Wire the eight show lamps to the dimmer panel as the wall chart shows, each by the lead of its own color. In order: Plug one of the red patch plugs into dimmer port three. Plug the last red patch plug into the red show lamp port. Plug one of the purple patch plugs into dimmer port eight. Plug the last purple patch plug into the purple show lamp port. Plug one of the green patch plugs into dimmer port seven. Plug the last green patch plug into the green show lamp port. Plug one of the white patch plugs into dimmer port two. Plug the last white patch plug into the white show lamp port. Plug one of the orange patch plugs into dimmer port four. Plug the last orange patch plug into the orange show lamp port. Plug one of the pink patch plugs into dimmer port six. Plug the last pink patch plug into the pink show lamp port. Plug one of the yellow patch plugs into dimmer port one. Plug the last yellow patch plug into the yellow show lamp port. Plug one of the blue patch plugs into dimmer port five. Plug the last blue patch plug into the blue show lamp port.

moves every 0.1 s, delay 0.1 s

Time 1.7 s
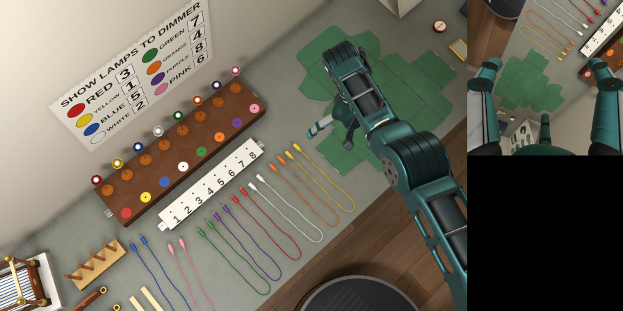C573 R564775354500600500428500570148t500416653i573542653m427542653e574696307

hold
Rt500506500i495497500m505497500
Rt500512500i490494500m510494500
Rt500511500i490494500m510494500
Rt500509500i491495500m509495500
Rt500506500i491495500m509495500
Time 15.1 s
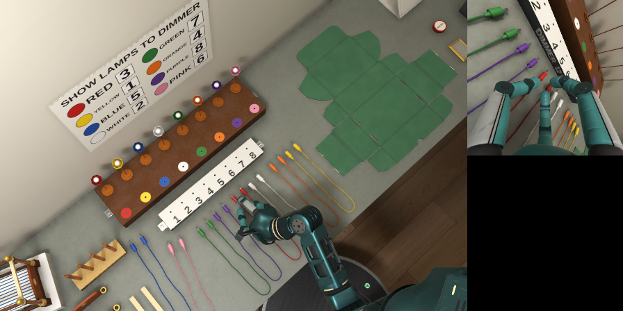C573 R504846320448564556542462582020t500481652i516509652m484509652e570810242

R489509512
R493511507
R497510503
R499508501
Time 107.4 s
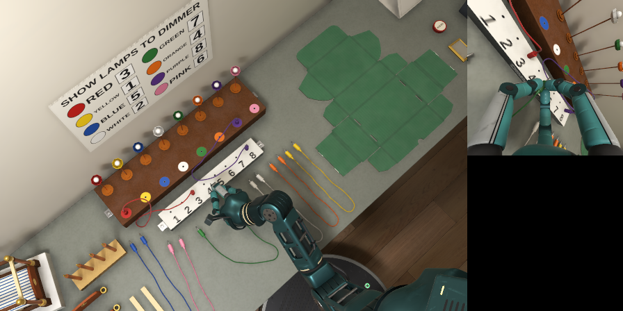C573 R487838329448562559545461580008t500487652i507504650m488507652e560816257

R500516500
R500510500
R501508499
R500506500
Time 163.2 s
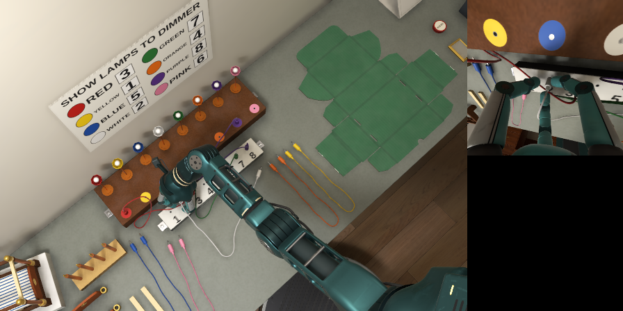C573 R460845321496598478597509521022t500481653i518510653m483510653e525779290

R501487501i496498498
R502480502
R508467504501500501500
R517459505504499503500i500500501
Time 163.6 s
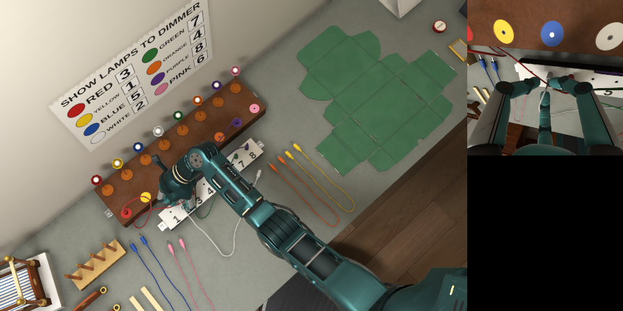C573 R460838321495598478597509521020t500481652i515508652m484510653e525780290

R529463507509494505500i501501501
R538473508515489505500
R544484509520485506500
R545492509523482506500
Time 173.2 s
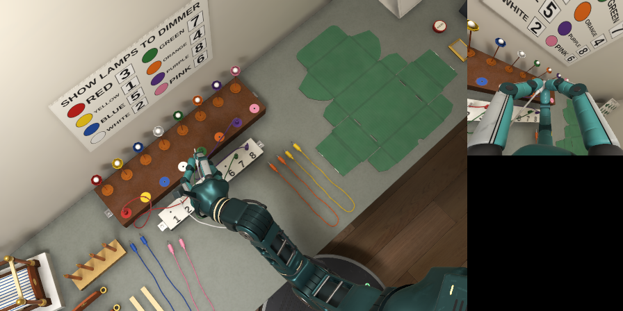C573 R474788334465536586585472546008t500487652i508505651m488507653e547806261

R481530458501479493500i498499499m506496497
R486538461499481492500t500505497i498499498m506496496
R489545466497484491500t500504498i499499499m505496497
R490549472496487491500i501500500m504497498
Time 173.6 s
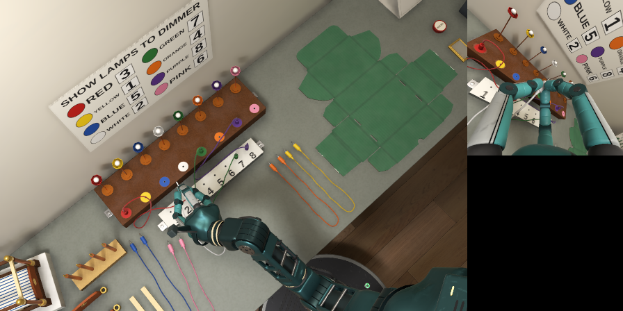C573 R465802317446541574564464567006t500487652i506504649m488507652e552808255

R492553479495491491500t500502499i502501501m503498498
R493555485494493491500
R494557489493495490500m503497498
R495555493493497490500t500503499
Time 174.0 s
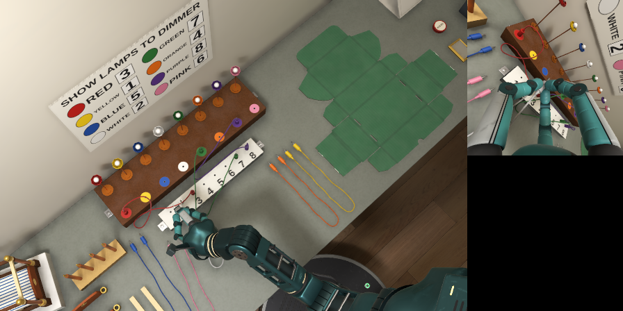C573 R462824308443553563550462577007t500486652i507504650m488507652e556809252

R497548497494499491500t500504499m504497498
R498538499496499493500t500505498i499499499m505496497
R500525499i498499499m507496497
R500515500499500498500t500503498i500500501m504497498
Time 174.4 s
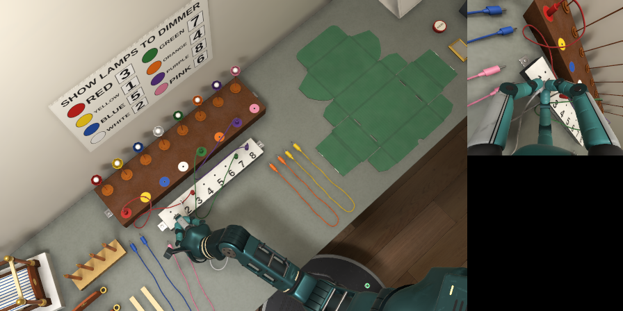C573 R461843307449564558544461581007t500487652i507504649m488507652e554809253

R501509500t500502499i501501501
R500507500
R500506500t500503499
R500505500
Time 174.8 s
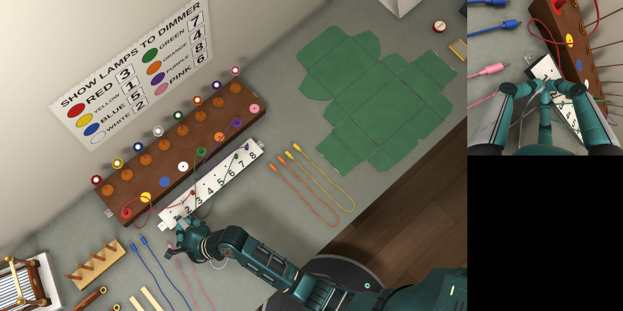C573 R461847307450564558544461581007t500487652i508504650m489507652e553809253

R500504500499500500500
Rt500504499i499499500m505497498
Rt500505498i498499499m506497497
Ri497498499m507496497
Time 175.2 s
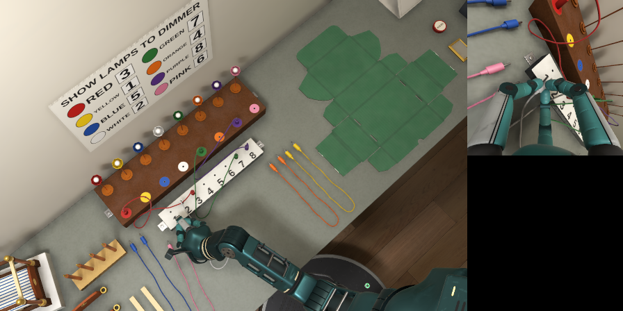C573 R461847307449564558544462581007t500487652i508505650m489507652e554809253

Rt500505498
R500504500t500503498i499500499m505497498
R501505499t500499500i504502501m500500499
R501506499t500496501i507504502m497502501
R501508498t500496501i507504503m496502501
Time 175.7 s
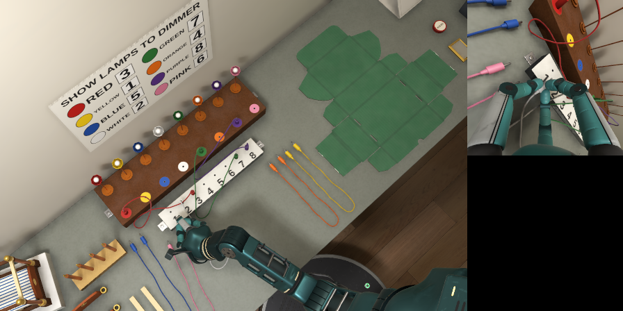C573 R461847307449564558544462581008t500486652i508505650m488507652e554809253

R502508498i507504503
R501506498i504502501m498501500
R501505499
hold
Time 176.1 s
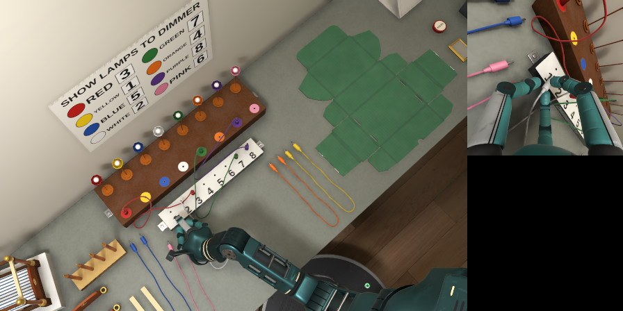C573 R462849306449564558544462581019t500483653i517510653m485509653e555809252

hold
Rt500504500m502499500
Rt500506500m504498500
hold
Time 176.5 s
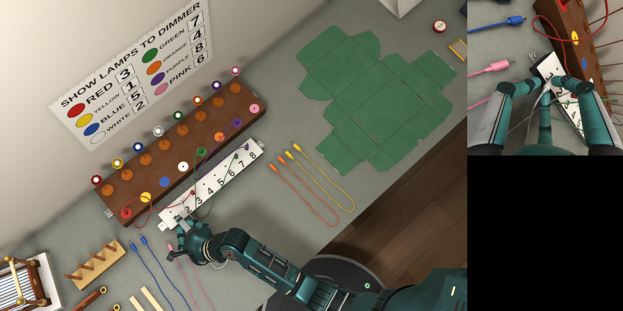C573 R462849306449564558544462581020t500483653i518511653m485509652e555809252

Rt500506500m504498500
R500503501t500506500m504497500
Rt500506499m504498500
Rt500500499i498499499m505497500
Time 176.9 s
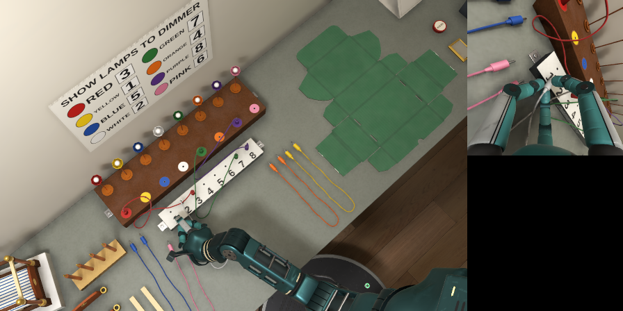C573 R462849306449564558544462581013t500490653i519511653m489506653e555809252

Rt500505497i493496497m505497497
Rt500509496i488493495m509495494
Rt500510496i487492495m510495494
Rt500509496i486492494m510494494
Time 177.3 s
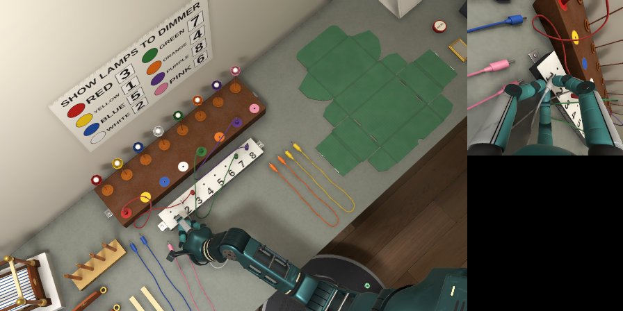C573 R462849306449564558544462581010t500493652i520511653m491505652e555809252

Rt500509495i485491493m511494493
Ri484491493
Rt500509495
hold
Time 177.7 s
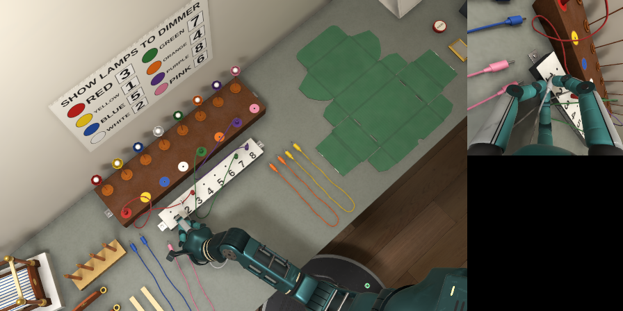C573 R462849306449564558544462581008t500494652i519511653m492504652e555809252

Rt500512493i481489490m514492490
R501498499t500513493i480488489m515491490
R501494499t500513492i479488488m516491489
R501490500t500514492i478487488m517490489
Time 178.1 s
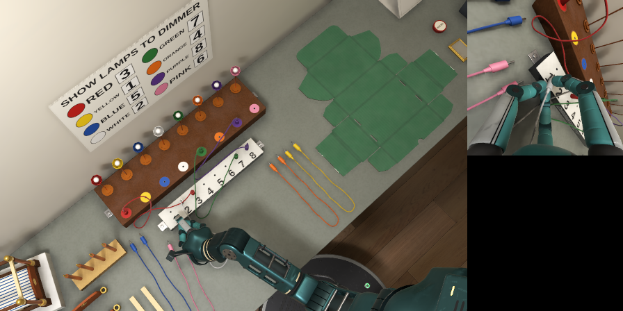C573 R462849306449564558544462581007t500495652i518511653m493504651e555809252

R500488501i479488488m518490488
R499484501t500515491i478487487m519489487
R500481501499501500500t500516490i477487486m520489486
R500470508495507500500i476486485m520488485
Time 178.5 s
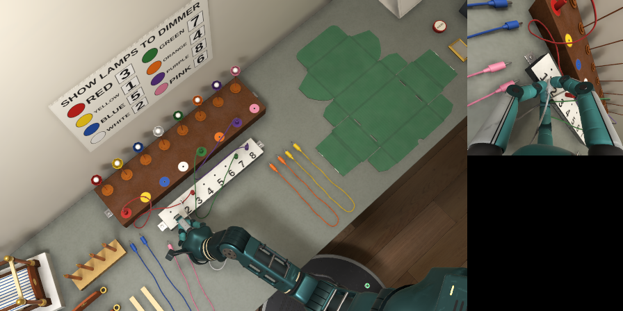C573 R462844306450565557544462581005t500495651i516510652m493504651e554809252

R500463517490515500500t500517489m521488484
R499466523485522500500t500518489i475485484m522487484
R499478524482526500500t500519488i474485483m523487482
R499486524480527501500i473484482m524486482
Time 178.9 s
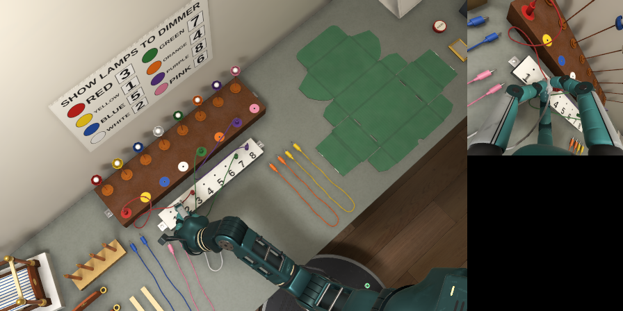C573 R462831311460572557559472576004t500495651i516509652m493504651e548807257

R499489524480528501500t500520487i472484481m525486481
R499491523480528502500t500521486i471483480m525485479
R499493523480528503500
R500495523480528503500t500522485i470483478m527484478
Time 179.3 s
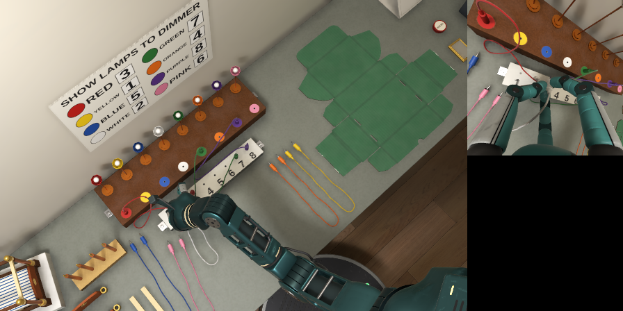C573 R462827321480586546585492552004t500495651i516509652m493504651e538801267

R500496524480528503500m527484477
R500498524480527504500t500521486i471483479m526485479
R500499525480527505500t500522485i470482478m527484478
R500501525480527506500t500525482i467481474m530483473
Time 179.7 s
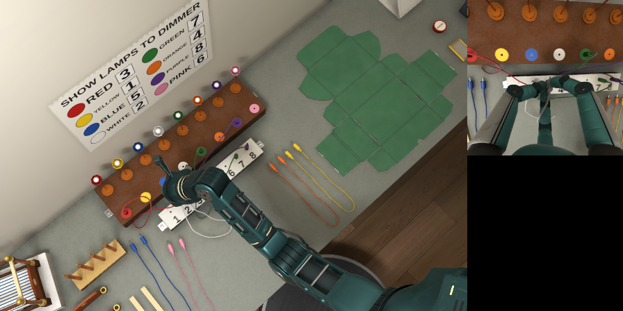C573 R462826330490596525599507515004t500496651i516509652m493504651e532794277

R499503525480527506500i466480473m531482472
R499506526480527506500t500526481i465480472m531482471
R499508526481526507500t500527480i465480471m532482470
R498512523485521506500i464479470m533481469
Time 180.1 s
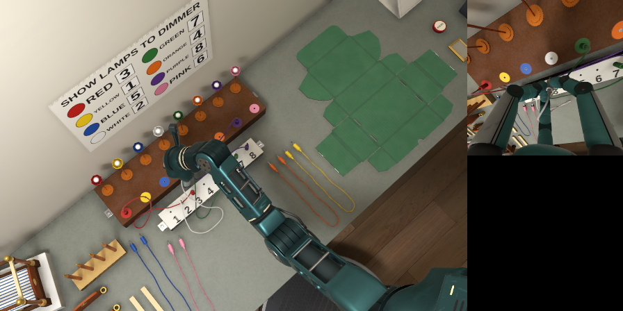C573 R462827340487599500596512474004t500496651i516509652m493504651e530786287

R497514519490514504500t500528479i463479469m533481468
R497512512495507502500t500528478i463479468m534480467
R498508506
Rt500527480i465480471m532481470
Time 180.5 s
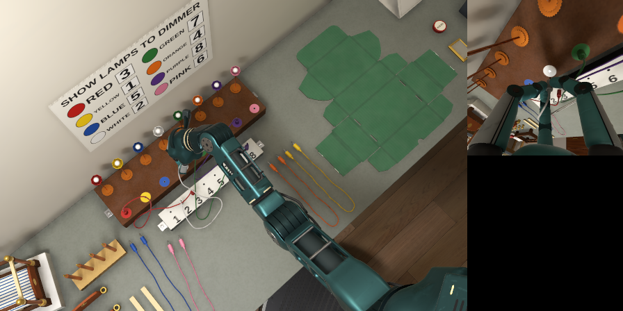C573 R461832348480597487586511451003t500496651i515509652m493504651e529778295

R500501500t500521485i470483478m527485478
Rt500520487i472484480m526485480
hold
hold
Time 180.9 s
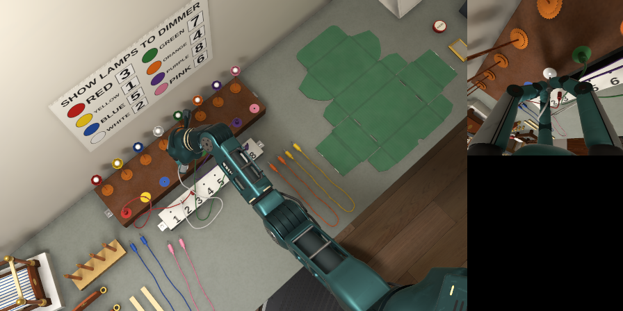C573 R461833348480597487586512451004t500496651i516509652m493504651e529778295

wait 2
R500499500
hold
Re500509500
Re500515500
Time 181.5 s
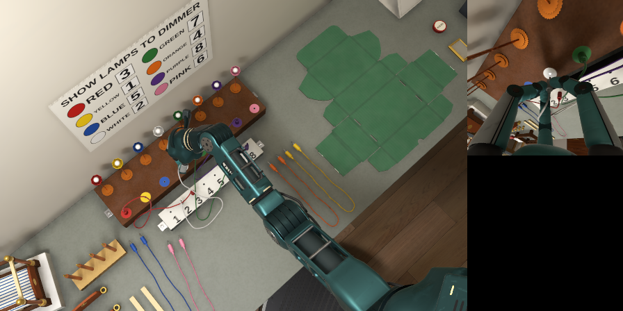C573 R461833348479597487586512451004t500496651i516509652m493504651e529778295

Re500517500
Re500512501
R500500500
hold
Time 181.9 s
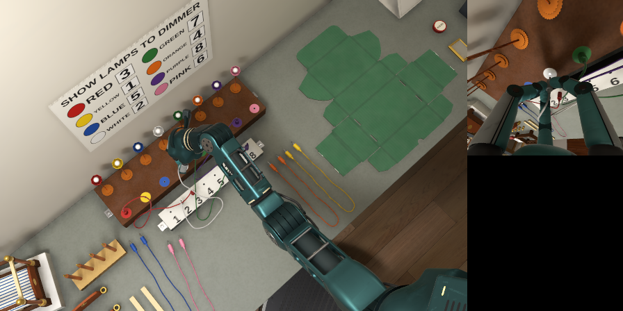C573 R461833348479597487586512451004t500496651i516509652m493504651e529784295

hold
hold
R495501501497507493500
R492502501495512487500
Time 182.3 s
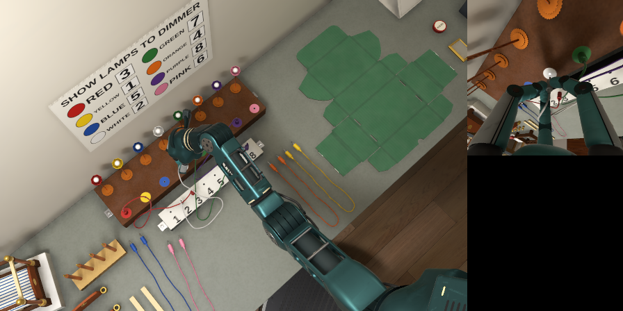C573 R461833348480597487586511450004t500496651i516509652m493504651e529785295

R493501501496510489500t500522485i470483478m527484477
R498501500t500525482i467481474m530482473
Rt500524483i467481475m530483474
Rt500521486i472484480m526485479
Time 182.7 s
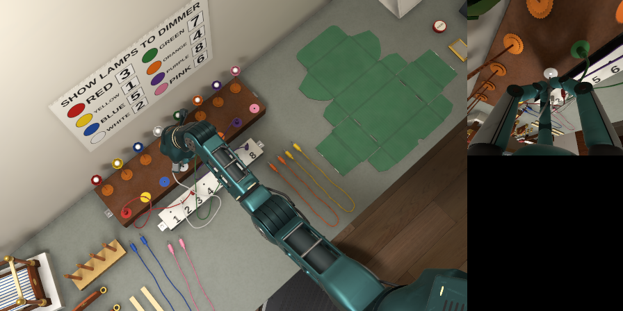C573 R459834348490598484580498441003t500496651i516509652m493504651e522776297

hold
hold
hold
R499504502498500499500
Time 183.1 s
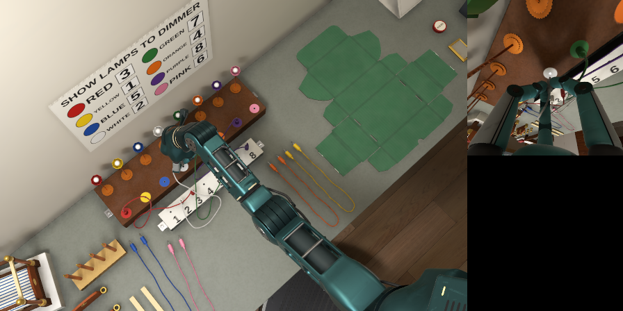C573 R459834348490598484580498441004t500496651i516509652m493504651e522776297

R500508503497500499500
R501507502498500499500
R501506499
R499503498
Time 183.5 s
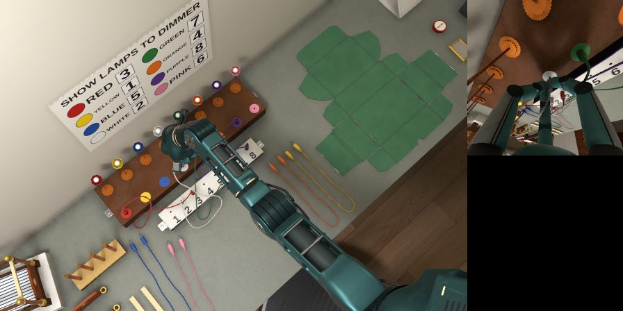C573 R459836349492598481580496441004t500496651i516509652m493504651e521772300

R499503497
R500504497
R500505497
R500506497t500522485i470483478m527484477
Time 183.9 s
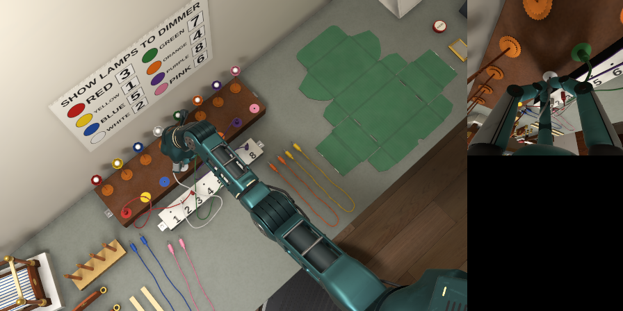C573 R459837349491598483580497441004t500496651i516509652m493504651e521773299

R500506498t500525482i467481474m530482473
R500507498t500527479i464479469m533481468
R500508498t500529478i462478467m534480466
hold
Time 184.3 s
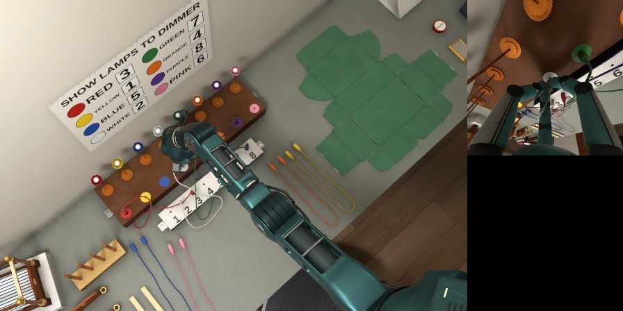C573 R459837349491598484580498440003t500496651i515509652m493504650e521773299

Rm534480467
Rt500528478
R501507496496499499500
R501506497
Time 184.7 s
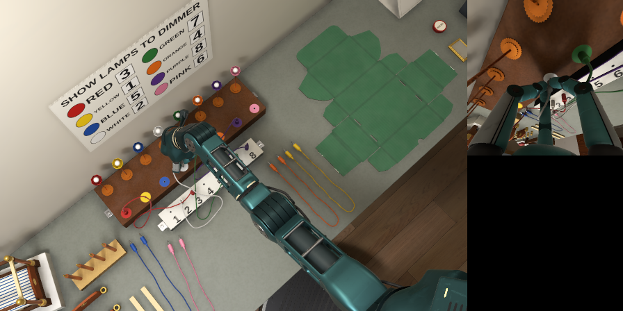C573 R459837349491598485580498440003t500496651i515509652m493504650e521773299

R500502499
R499498500
R499495500
R501493499t500524483i468481475m530483474
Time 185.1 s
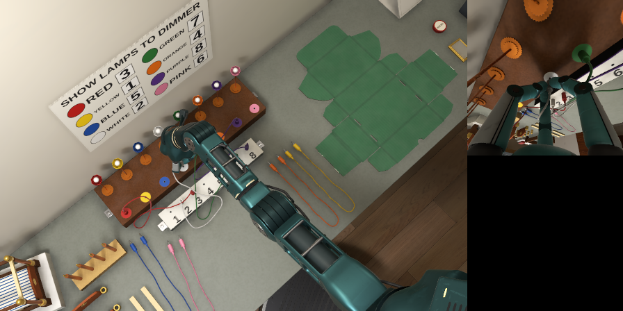C573 R458837349491598483580497440003t500496651i515509652m493504650e521772299

R502492498t500520487i472484480m526485480
R503492497
hold
Rm526485479
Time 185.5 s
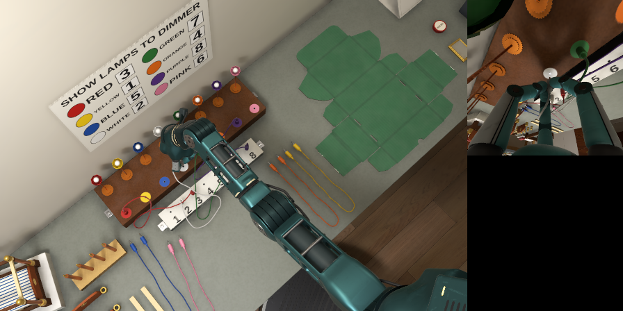C573 R459834348492598481580496441004t500496651i515509652m493504651e521773299

hold
R499500500
hold
hold
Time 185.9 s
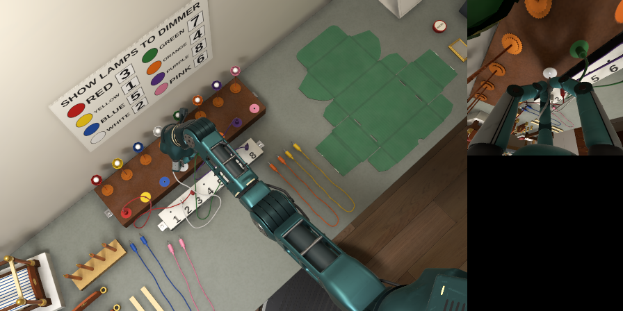C573 R459834349492598481580495441004t500496651i515509652m493504651e521773299

hold
hold
R500504503
R501506505
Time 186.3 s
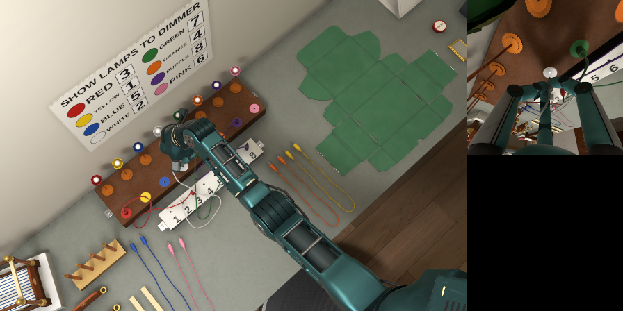C573 R459834348492598481580495441004t500496651i515509652m493504651e521773299

R501506503
R500504500
R499504497
R499503497
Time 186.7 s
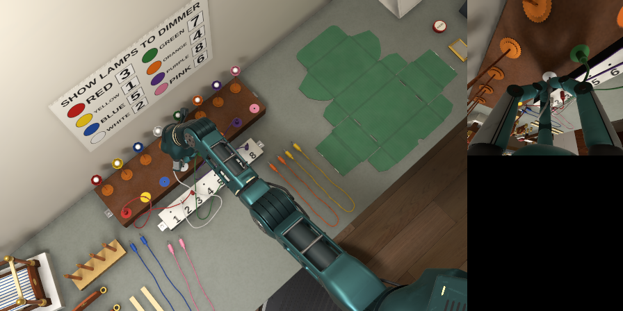C573 R459836349492598481580495441004t500496651i515509652m493504651e521771300

R500503498
R500504498t500522485i470483478m527484477
R500505498
R500505498t500525482i467481474m530482473
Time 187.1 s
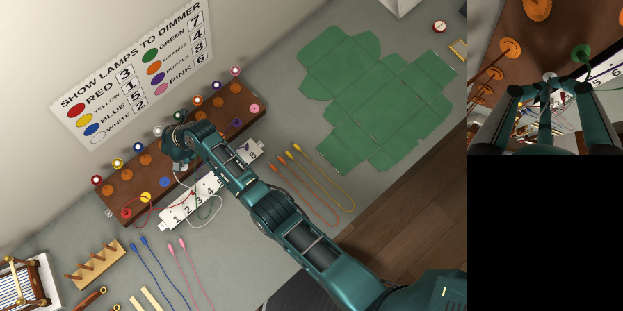C573 R459836349491598482580496441003t500496651i515509652m493504651e521772300

R500506498t500527479i464479469m533481468
R500507498t500528478i463478467m534480466
hold
Rm534480467
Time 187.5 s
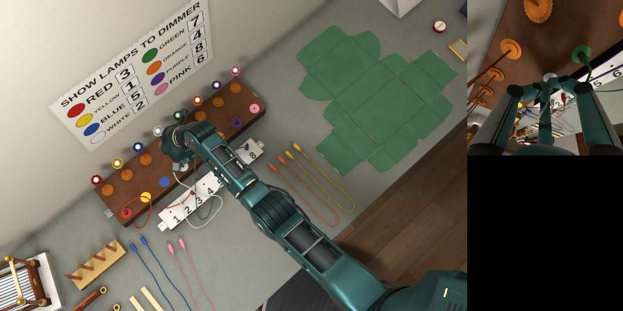C573 R459837349491598484580497440003t500496650i515509652m493504650e521772299

hold
hold
R501501499
R500497500
